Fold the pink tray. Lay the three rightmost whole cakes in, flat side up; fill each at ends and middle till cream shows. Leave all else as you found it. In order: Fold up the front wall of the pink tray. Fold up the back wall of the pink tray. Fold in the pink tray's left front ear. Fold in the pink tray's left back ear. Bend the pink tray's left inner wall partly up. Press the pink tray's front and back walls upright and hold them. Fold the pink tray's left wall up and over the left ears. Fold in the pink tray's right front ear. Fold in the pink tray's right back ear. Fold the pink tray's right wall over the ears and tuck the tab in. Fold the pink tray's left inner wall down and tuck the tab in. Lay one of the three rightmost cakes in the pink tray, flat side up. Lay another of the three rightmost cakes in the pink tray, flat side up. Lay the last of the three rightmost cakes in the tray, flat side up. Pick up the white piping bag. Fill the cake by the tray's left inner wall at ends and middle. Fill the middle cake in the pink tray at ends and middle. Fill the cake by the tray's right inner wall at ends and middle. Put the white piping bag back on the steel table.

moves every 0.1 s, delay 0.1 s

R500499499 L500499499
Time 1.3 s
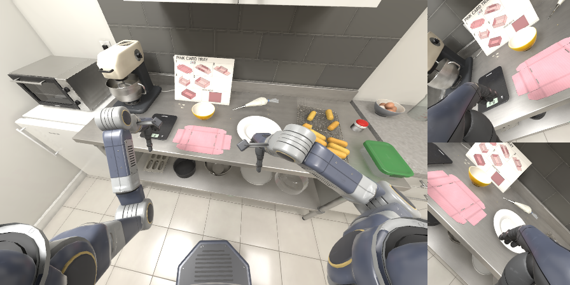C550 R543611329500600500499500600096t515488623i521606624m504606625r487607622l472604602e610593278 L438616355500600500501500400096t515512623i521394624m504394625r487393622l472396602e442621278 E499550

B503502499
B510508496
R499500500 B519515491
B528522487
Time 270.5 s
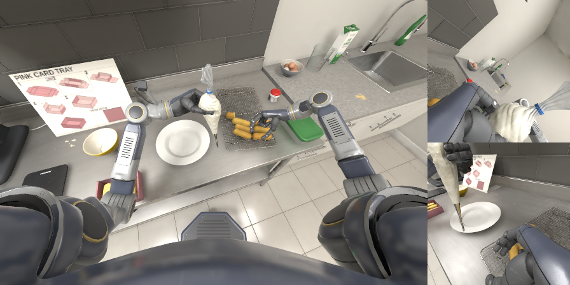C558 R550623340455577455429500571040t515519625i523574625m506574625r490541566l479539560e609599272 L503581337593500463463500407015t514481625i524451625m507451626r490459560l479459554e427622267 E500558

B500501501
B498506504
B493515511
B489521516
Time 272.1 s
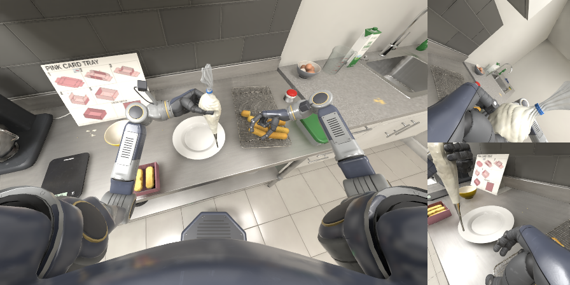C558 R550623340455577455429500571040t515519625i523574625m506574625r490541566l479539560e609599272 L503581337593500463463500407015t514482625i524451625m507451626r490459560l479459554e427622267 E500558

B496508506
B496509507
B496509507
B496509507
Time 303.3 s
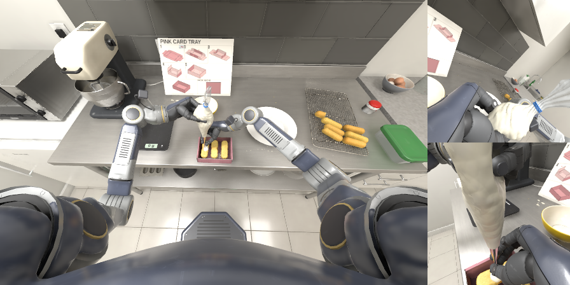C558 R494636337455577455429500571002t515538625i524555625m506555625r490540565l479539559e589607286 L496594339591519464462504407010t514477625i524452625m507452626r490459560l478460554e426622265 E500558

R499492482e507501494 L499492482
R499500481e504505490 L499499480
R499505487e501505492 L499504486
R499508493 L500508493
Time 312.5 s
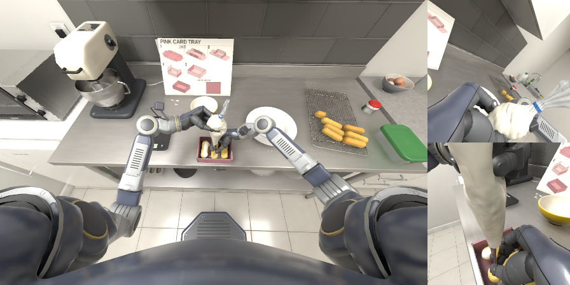C558 R505641330454576455429500571002t515538625i524555625m506555625r490540565l479539559e595610274 L508598332591519464462504407008t514476625i524453625m507452626r490459560l478459555e432625259 E500558

Lt503479495i497508497m499509496
Lt504469490i495512494m498514492r500499499l500500499
Lt504466488i494514494m497515491r500499498l500499498
Lt504468488r500499497
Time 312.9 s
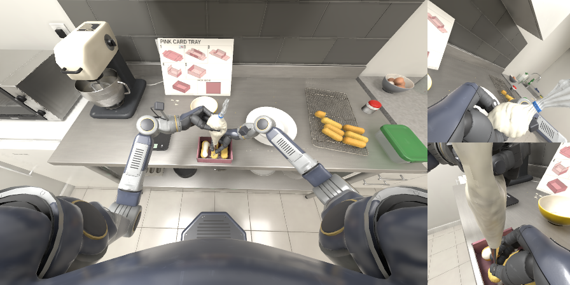C558 R505641330454576455429500571002t515538625i524555625m506555625r490540565l479539559e595610274 L508598332591519464462504407003t514472624i523454624m507454625r490458560l478459554e432625259 E500558

Ll500499498
Lr499499498
hold
Lt504473490i496510495m498511493l500500499
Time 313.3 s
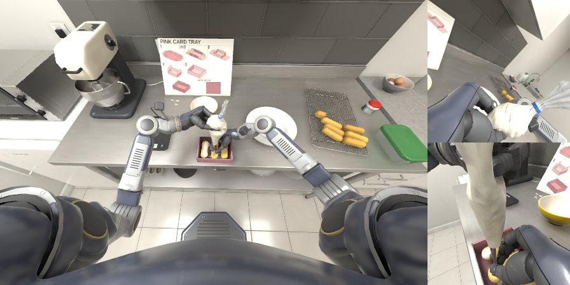C558 R505641330454577455429500571002t515538625i524555625m506555625r490540565l479539559e595610274 L508598332591519464462504407000t513471624i523455624m506455625r490457557l478458552e432625259 E500558

Lt504477492i496508496m498509494
Lt504480494i497508497m499508495
Lt503482495m499507496r500500499
Lt503483495i501508497
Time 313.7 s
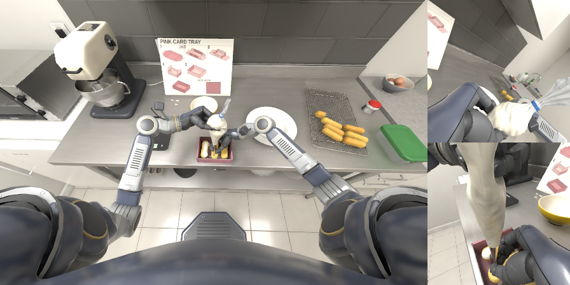C558 R505641330454577455429500571002t515538625i524555625m506555625r490540565l479539559e595610274 L508598332591519464462504407003t514471624i520453624m505454625r489457556l478458551e432625259 E500558

Lt503483495i500507497m500507496
Lt503483495m498506496
Lt502484496i498505498
Li499505498m500506497
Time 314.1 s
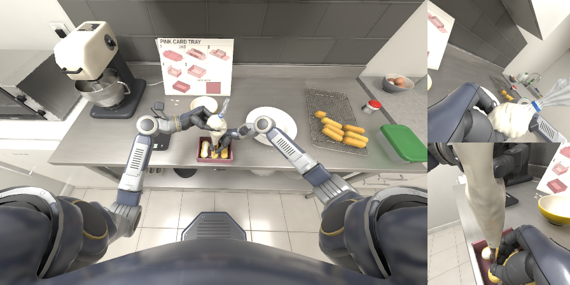C558 R505641330454577455429500571002t515538625i524555625m506555625r490540565l479539559e595610274 L508598332591519464462504407004t514473624i523455624m506454625r490457556l478458551e432625259 E500558

hold
Lt502484496
Li498505498
hold
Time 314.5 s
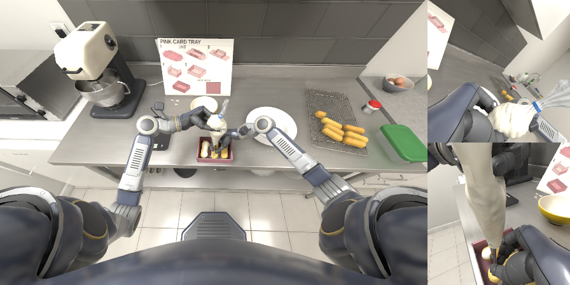C558 R505641330454577455429500571002t515538625i524555625m506555625r490540565l479539559e595610274 L508598332591519464462504407005t514474625i524454624m507453626r490457556l478458551e432625259 E500558

hold
hold
hold
hold
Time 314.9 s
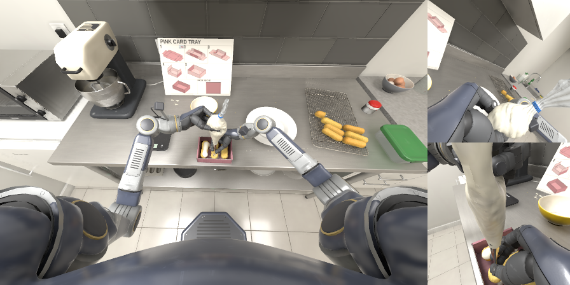C558 R505641330454577455429500571002t515538625i524555625m506555625r490540565l479539559e595610274 L508598332591519464462504407005t514474625i524454624m507453626r490457556l478458551e432625259 E500558

hold
hold
hold
hold
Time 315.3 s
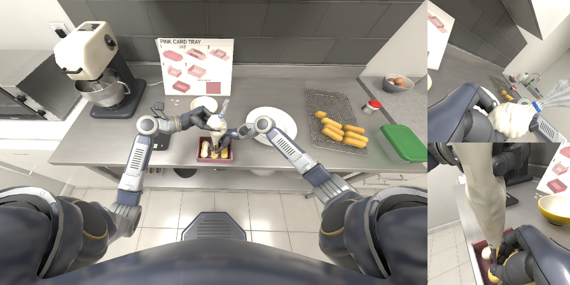C558 R505641330454577455429500571002t515538625i524555625m506555625r490540565l479539559e595610274 L508598332591519464462504407005t514474625i524454624m507453626r490457556l478458551e432625259 E500558

hold
hold
hold
hold
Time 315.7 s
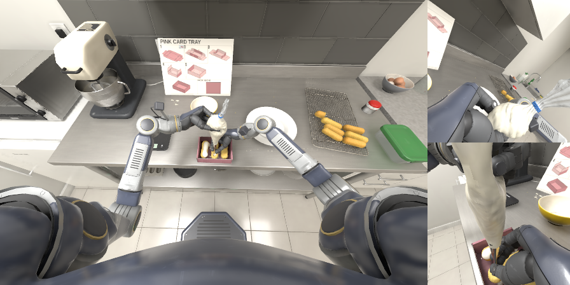C558 R505641330454577455429500571002t515538625i524555625m506555625r490540565l479539559e595610274 L508598332591519464462504407005t514474625i524454624m507453626r490457556l478458551e432625259 E500558

hold
hold
hold
hold
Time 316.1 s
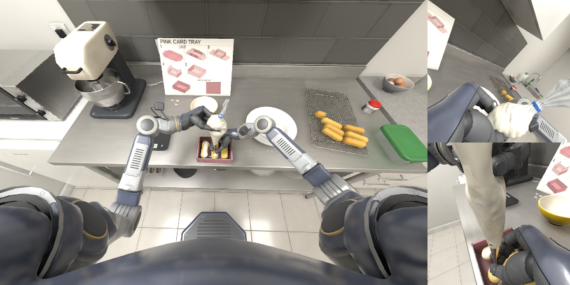C558 R505641330454577455429500571002t515538625i524555625m506555625r490540565l479539559e595610274 L508598332591519464462504407005t514474625i524454624m507453626r490457556l478458551e432625259 E500558

hold
hold
Lt502486497i498504498m499505497
Lt502488497
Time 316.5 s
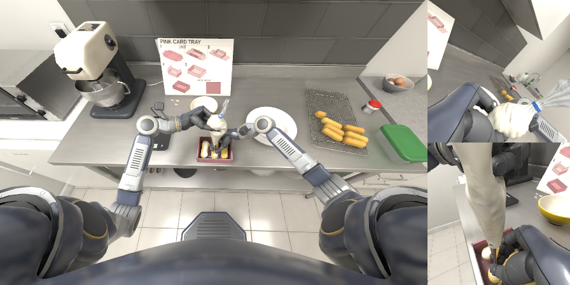C558 R505641330454577455429500571002t515538625i524555625m506555625r490540565l479539559e595610274 L508598332591519464462504407005t514474625i524454624m507453626r490457556l478458551e432625259 E500558

Lt502489498i499503499m499504498
Lt502489498r500500501
Lt502489498i500501499m499503498l501500501
Lt502490498m499503498r500500502l501501502
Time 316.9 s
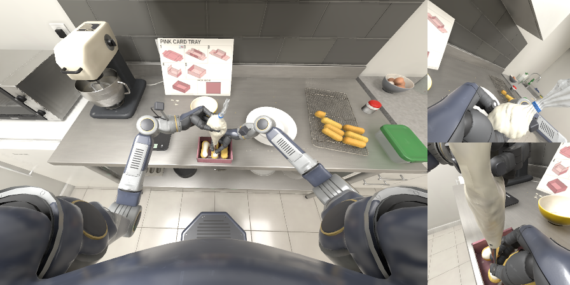C558 R505641330454577455429500571002t515538625i524555625m506555625r490540565l479539559e595610274 L508598332591519464462504407007t514475625i524454624m507453626r490457556l478458551e432625259 E500558

Lr500501502
hold
Lm500503499r500501501l501500501
R500499499 Lt502490498r500500501
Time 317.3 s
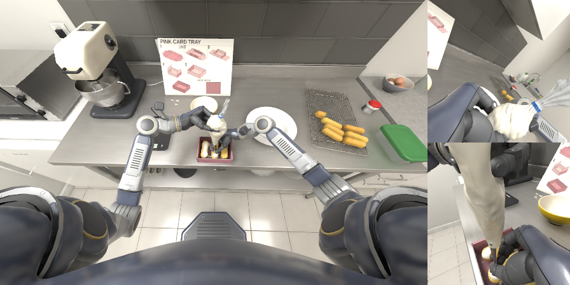C558 R505641330454577455429500571002t515538625i524555625m506555625r490540565l479539559e595610274 L508598332591519464462504407007t514476625i523455624m506453625r490458558l478459553e432625259 E500558

R500497499 L500497499l500500501
R500493499 L500494499r500500501
R500490499 L500490498
R500486500 L500486500
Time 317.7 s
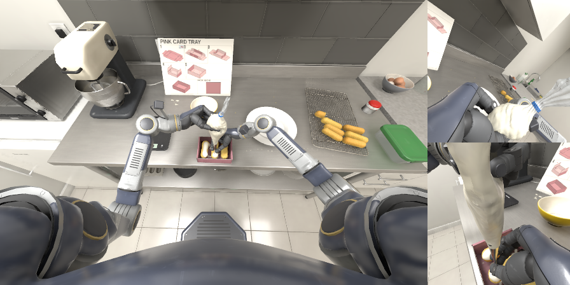C558 R505639330454576455430500571002t515538625i524555625m506555625r490540565l479539559e595610274 L508597332591519464462504407007t514476625i523455624m506453626r490458559l478459554e431625259 E500558

R500483503 L500482504l501500501
R500486510 L500486510
R500493517 L500493516
R500501516 L500501516
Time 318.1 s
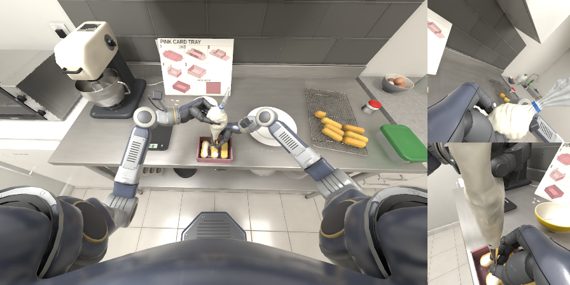C558 R505633333454577455429500571002t515538625i524555625m506555625r490540565l479539559e596608278 L508591336591519463462504408007t514476625i523455624m506453626r490458560l479459555e428623265 E500558

R501506509e498496507 L500506510
R501508503 L500508503
R500509499 L500509498
R499510498 L500509497
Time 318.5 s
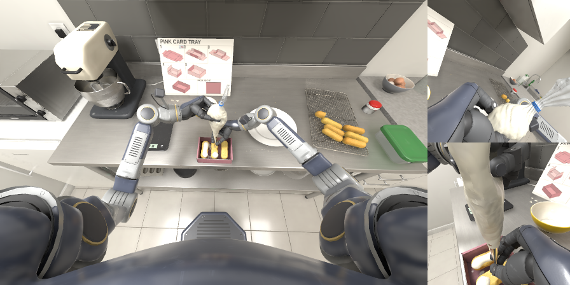C558 R506636337454576454429500571002t515538625i524555625m506555625r490540565l479539559e595606281 L508593339591519463462504408007t514476625i523455624m506453626r490458560l479459555e428621268 E500558

R500510499 L500509499
R500508499 L500509500
R500506499 L500506499
R500504499 L499503499
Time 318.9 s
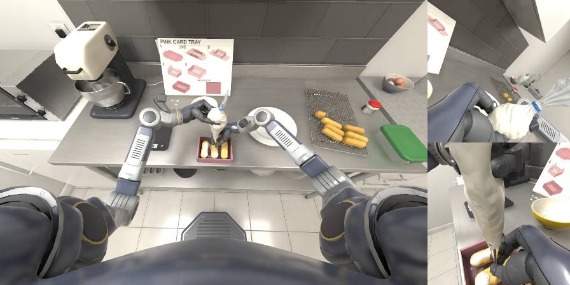C558 R505640337454576455429500571002t515538625i524555625m506555625r490540565l479539559e594608280 L508598340591518464462504407007t514476625i523455624m506453626r490458560l479459555e429623266 E500558

hold
hold
L500499498
hold
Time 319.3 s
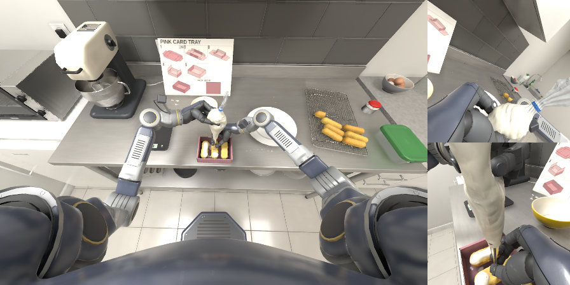C558 R505641337454576455429500571002t515538625i524555625m506555625r490540565l479539559e593608280 L508599340591519464462504407007t514476625i523455624m506453626r490458560l479459555e429623266 E500558

hold
hold
hold
Lt502487498m499504498r500500501
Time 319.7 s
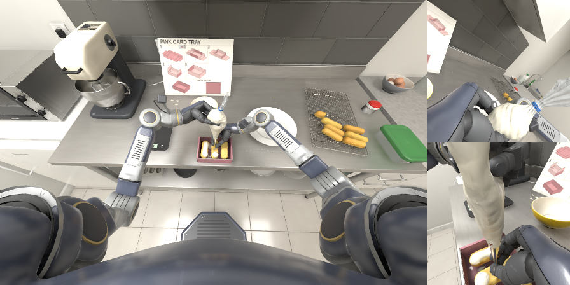C558 R505641337454576455429500571002t515538625i524555625m506555625r490540565l479539559e593608280 L508599340591519464462504407007t514476625i523455624m506453626r490458560l479459555e429623266 E500558

Lt503478495i498505498m499508496
Lt504468490i496510495m498512492r500500499l500500499
Lt504466487i495512494m498513491r500499497l500500498
Lt504468488
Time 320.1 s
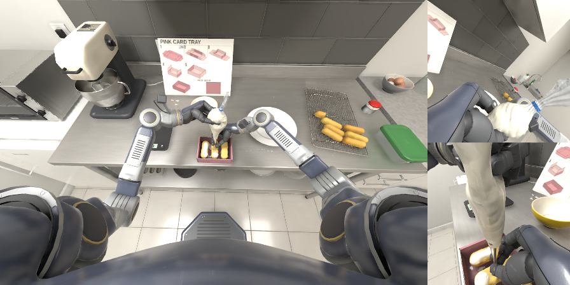C558 R506641337454577455429500571002t515538625i524555625m506555625r490540565l479539559e593608280 L508599340591519464462504407003t514473625i523455624m507454625r490458561l479459555e429623266 E500558

Lr500499497l500499498
Ll500499498
hold
hold
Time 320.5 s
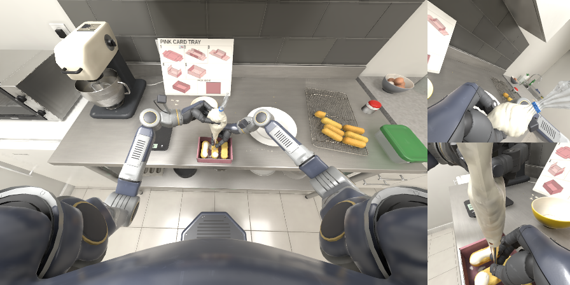C558 R506641337454577455429500571002t515538625i524555625m506555625r490540565l479539559e593608280 L508599340591519464462504407000t514470624i523455624m506455624r490457557l478458552e429623266 E500558

Lt504476491i496510495m499510494
Lt503479493i497508496m499509495
Lt503481494i497507497m499508496
Lt503483495i497505498m499507496
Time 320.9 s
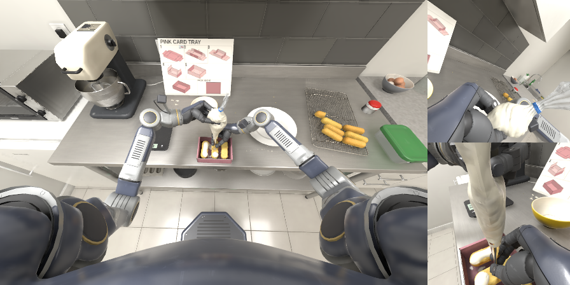C558 R506641337454577455429500571002t515538625i524555625m506555625r490540565l479539559e593608280 L508599340591519464462504407001t514471624i524455624m506455625r490457556l478458551e429623266 E500558

Lt503484495m498507496
Lt502485496m498506496
hold
Lt502485496
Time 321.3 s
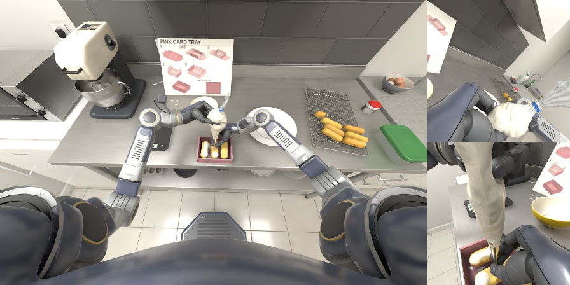C558 R506641337454577455429500571002t515538625i524555625m506555625r490540565l479539559e593608280 L508599340591519464462504407004t514472624i523454624m506454625r490457556l478458551e429623266 E500558

hold
Li498505498
hold
Lt502485497m498506497
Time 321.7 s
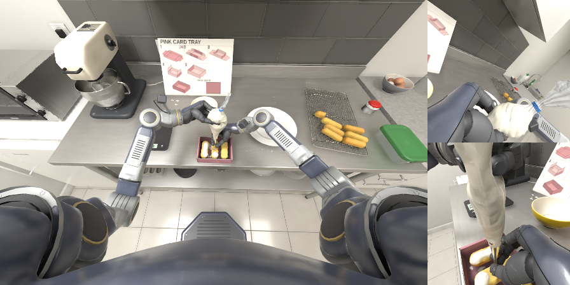C558 R506641337454576455429500571002t515538625i524555625m506555625r490540565l479539559e593608280 L508599340591519464462504407004t514472624i523454624m507453625r490457556l478458551e429623266 E500558

hold
Lm499506497
hold
hold
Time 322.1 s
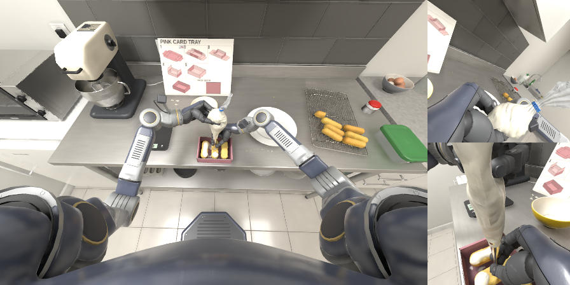C558 R506641337454577455429500571002t515538625i524555625m506555625r490540565l479539559e593608280 L508599340591519464462504407004t513473625i523454624m505453625r490457556l478458551e429623266 E500558

hold
hold
hold
hold
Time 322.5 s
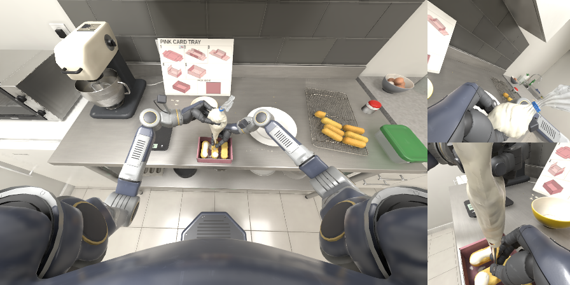C558 R506641337454577455429500571002t515538625i524555625m506555625r490540565l479539559e593608280 L508599340591519464462504407004t514473625i523454624m506453625r490457556l478458551e429623266 E500558

hold
hold
hold
hold
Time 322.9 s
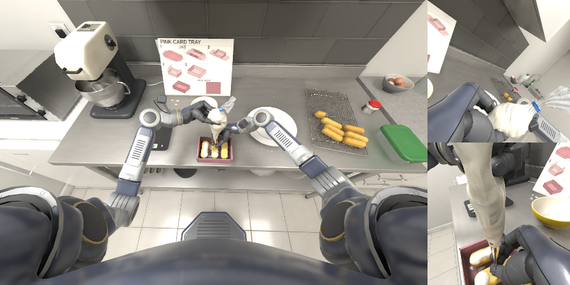C558 R506641337454577455429500571002t515538625i524555625m506555625r490540565l479539559e593608280 L508599340591519464462504407004t514473625i523454624m506453625r490457556l478458551e429623266 E500558

hold
hold
hold
hold
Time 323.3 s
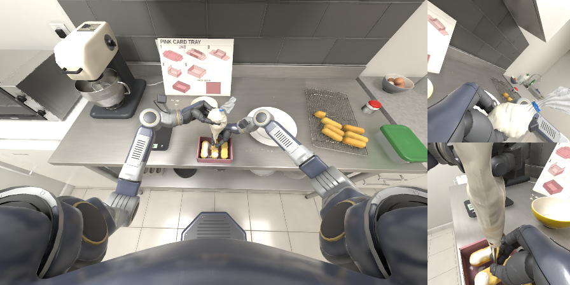C558 R506641337454577455429500571002t515538625i524555625m506555625r490540565l479539559e593608280 L508599340591519464462504407004t514473625i523454624m506453625r490457556l478458551e429623266 E500558

hold
hold
hold
hold
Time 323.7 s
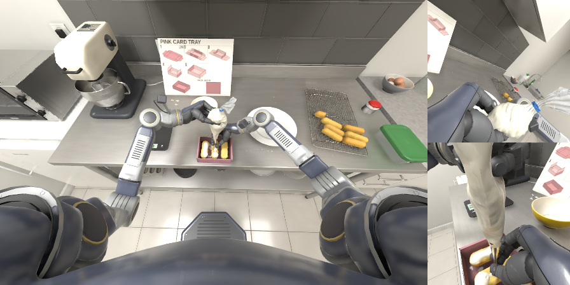C558 R506641337454577455429500571002t515538625i524555625m506555625r490540565l479539559e593608280 L508599340591519464462504407004t514473625i523454624m506453625r490457556l478458551e429623266 E500558

hold
hold
Lt502486496i499505498
Lt502488497i499504498m499505497
